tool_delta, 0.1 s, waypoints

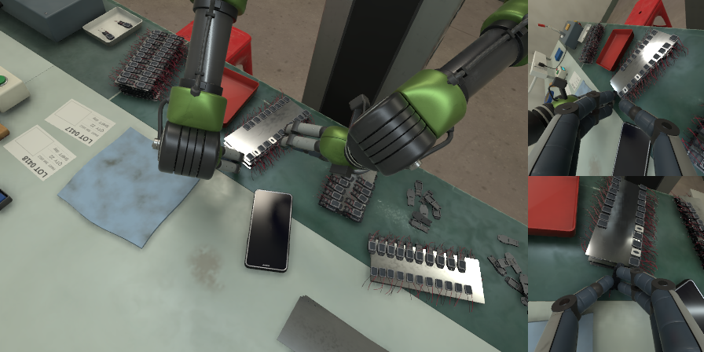R -18 602 425, 49 77 41, 84 -28 -46, 4, tips 0 -12 144, 12 9 146, -12 9 146. L 97 500 397, -59 60 54, 74 67 7, 7, tips 0 13 146, 12 -11 146, -12 -12 146. Camera 621, 7 84 54, 100 -9 0

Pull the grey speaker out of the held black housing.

R502501498501500500496t500503499i500497499m500497499 L500500500500500500499t500500499i500500500m500500500
